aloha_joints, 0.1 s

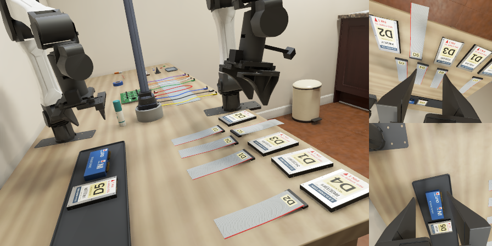R joints 36 1 108 76 86 29, 217 -145 888, -10 1 -100, -12 99 2, 71. L joints -1 -7 111 72 76 -77, 305 304 893, 6 -24 -97, 97 23 0, 60. Camera 876 78 1104, -92 5 -39, 11 98 -15
[-0.009, -0.117, 1.945, 1.257, 1.332, -1.343, 0.79, 0.630, 0.013, 1.885, 1.319, 1.505, 0.511, 0.95]

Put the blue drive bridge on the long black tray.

done
